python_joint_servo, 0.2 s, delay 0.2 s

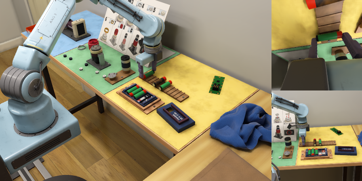R joints -23 51 -58 103 34 67 15, 558 -124 875, 0 0 -100, -100 -1 0, 61. Torso joints 475. Camera -147 -903 1549, 49 63 -60, 76 -65 -6
arm.servo_j([-0.394, 0.897, -1.004, 1.791, 0.585, 1.168, 0.256])
arm.gripper.move(0.061)
torso.move(0.475)

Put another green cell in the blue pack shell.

arm.servo_j([-0.397, 0.883, -1.012, 1.787, 0.565, 1.181, 0.261])
arm.gripper.move(0.051)
